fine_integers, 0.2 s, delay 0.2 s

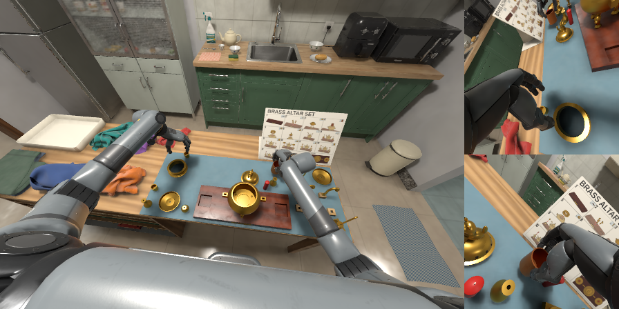R 594 -176 102, 8 2 -100, 97 24 8, 46, tips 16 12 124, 26 74 125, 6 75 125, -13 42 57. L 584 334 161, -8 14 -99, -48 86 16, 63, tips 16 -7 123, 27 -86 125, 6 -86 125, -16 -87 121. Base. Camera 125 8 773, 60 7 -80, 11 -99 0
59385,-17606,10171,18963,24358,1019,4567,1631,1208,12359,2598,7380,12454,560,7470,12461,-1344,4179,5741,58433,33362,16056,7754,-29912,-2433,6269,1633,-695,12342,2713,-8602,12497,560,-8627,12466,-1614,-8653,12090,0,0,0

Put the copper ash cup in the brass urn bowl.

57833,-16409,18655,19741,23797,925,3070,1708,2366,12257,2505,6755,12356,560,6823,12264,-1324,4133,5761,58393,33356,16095,7756,-29917,-2429,6242,1643,-703,12344,2685,-8622,12496,560,-8663,12430,-1581,-8684,12087,3,-3,2
